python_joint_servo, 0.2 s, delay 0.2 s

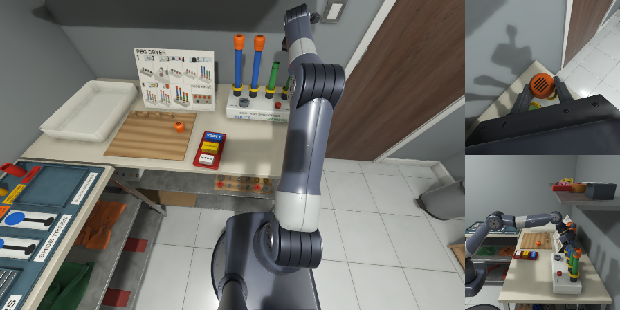R joints 5 52 29 -22 64 35, 779 -141 286, 52 -39 -76, -60 -80 0, 46. Torso joints 480. Base. Head 0 56. Camera 12 153 643, 56 0 -83, 0 -100 0
arm.servo_j([0.091, 0.907, 0.508, -0.383, 1.125, 0.612])
arm.gripper.move(0.046)
torso.move(0.480)
base.move(0.000, 0.000, 0.000)
head.move(0.000, 0.978)

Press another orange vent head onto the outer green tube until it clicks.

arm.servo_j([0.093, 0.919, 0.547, -0.386, 1.093, 0.632])
arm.gripper.move(0.036)
